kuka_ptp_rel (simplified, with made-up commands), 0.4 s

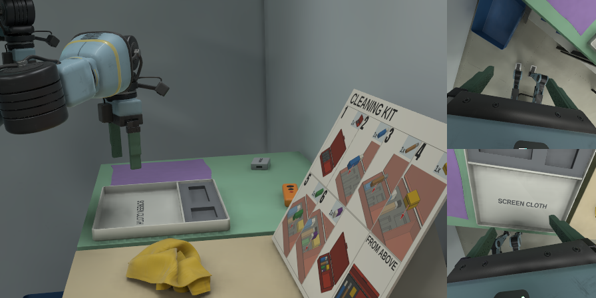R joints 129 50 -86 102 95 -97 53, 523 -263 122, 0 0 -100, 0 -100 0, 110. L joints 143 39 -84 118 -67 98 -98, 406 141 211, 0 0 -100, 0 -100 0, 110. Torso joints 310. Base. Camera 153 -1459 412, 43 87 -22, 89 -45 -4

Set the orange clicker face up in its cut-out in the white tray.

R: PTP_REL {A1 0.14, A2 0.16, A3 0.07, A4 0.51, A5 0.06, A6 -0.08, A7 0.36}
L: PTP_REL {A1 0.15, A2 0.20, A3 0.14, A4 0.44, A5 0.15, A6 -0.02, A7 0.27}
SET_base({forward 73.2, left -8.2, turn_left -0.94})
